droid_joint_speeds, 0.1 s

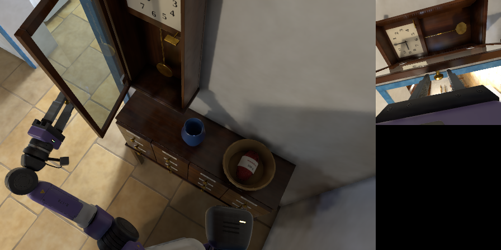R joints -116 58 -16 75 -66 -82 139, 99 726 1421, 55 83 0, 0 0 -100, 51. Torso joints 583. Camera 352 252 2191, 11 36 -92, 97 -25 2

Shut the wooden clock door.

[0.01, -0.03, 0.00, 0.05, 0.03, 0.03, -0.03, 0.54, 0.000]
